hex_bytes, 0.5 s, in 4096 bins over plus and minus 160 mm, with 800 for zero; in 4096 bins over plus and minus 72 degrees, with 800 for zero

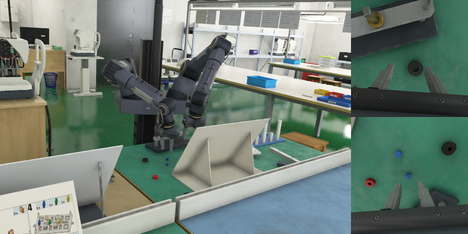R 1 568 1514, 6 97 25, -96 0 27, 32. L 121 553 1664, -10 97 24, 93 0 36, 62. Base. Camera 1389, 2 26 96, 100 -7 0

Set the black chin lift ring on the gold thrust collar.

7FF7FB801800800800B6A6DF8CF8727FF80980D6F1800800800
